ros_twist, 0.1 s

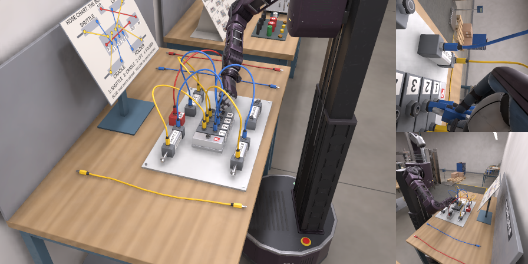R 354 127 977, 58 45 -68, -50 86 14, 1, tips 13 30 104, 13 50 105, 6 38 52, -9 36 47, -19 36 43. Base. Camera 365 1316 1839, 5 -77 -64, -100 -5 -1

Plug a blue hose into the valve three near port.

twist: {linear: {x: 0.006, y: -0.016, z: -0.070}, angular: {x: -0.24, y: -0.19, z: 0.00}}
gripper: {position: 0.000}
thumb: {thumb_x: 0.000, thumb_y: 0.000, thumb_z: 0.000}
index: {index_x: 0.000, index_y: 0.000, index_z: 0.000}
middle: {middle_x: 0.000, middle_y: 0.000, middle_z: 0.000}
ring: {ring_x: 0.000, ring_y: 0.000, ring_z: 0.000}
little: {little_x: 0.000, little_y: 0.000, little_z: 0.000}
cmd_vel: {linear: {x: 0.000, y: 0.000}, angular: {z: 0.00}}
